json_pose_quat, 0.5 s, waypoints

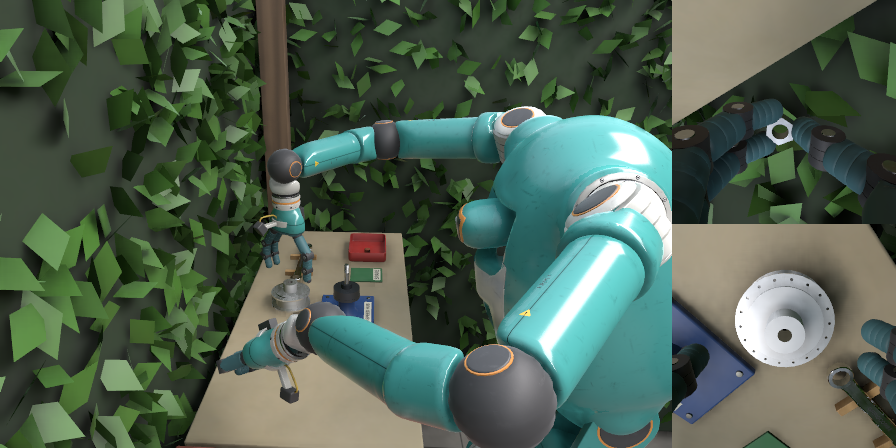R 529 -186 92, 0 1 -100, 77 -64 -1, 96, tips 0 -57 145, 12 56 146, -12 56 147. L 569 165 94, 66 -44 -61, 67 71 22, 6, tips 0 13 145, 12 -9 147, -12 -12 146. Base. Camera 355 895 652, 6 -92 -39, -100 -6 -1
{"right": {"position": [0.529, -0.186, 0.092], "rotation": [0.004, -0.906, -0.422, -0.002], "gripper": 0.096, "thumb": [0.000, -0.057, 0.145], "index": [0.012, 0.056, 0.146], "middle": [-0.012, 0.056, 0.147]}, "left": {"position": [0.569, 0.165, 0.094], "rotation": [0.438, 0.375, 0.814, -0.069], "gripper": 0.006, "thumb": [0.000, 0.013, 0.145], "index": [0.012, -0.009, 0.147], "middle": [-0.012, -0.012, 0.146]}, "base": [0.000, 0.000, 0.000]}

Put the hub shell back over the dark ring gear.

{"right": {"position": [0.529, -0.186, 0.040], "gripper": 0.077, "thumb": [0.000, -0.043, 0.145], "index": [0.012, 0.043, 0.146], "middle": [-0.012, 0.044, 0.147]}, "left": {"gripper": 0.000, "thumb": [0.000, 0.004, 0.142], "index": [0.012, -0.002, 0.144], "middle": [-0.012, -0.006, 0.143]}}
